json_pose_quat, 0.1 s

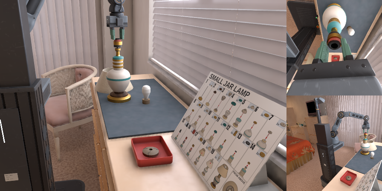R 240 -446 348, 0 0 -100, 27 -96 0, 36. Base. Camera -1107 -350 498, 93 -16 -33, -17 -99 0
{"arm": {"position": [0.240, -0.446, 0.348], "rotation": [0.000, -0.991, -0.135, 0.000], "gripper": 0.036}, "base": [0.000, 0.000, 0.000]}

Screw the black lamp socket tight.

{"arm": {"rotation": [0.000, -0.922, -0.387, 0.000]}}
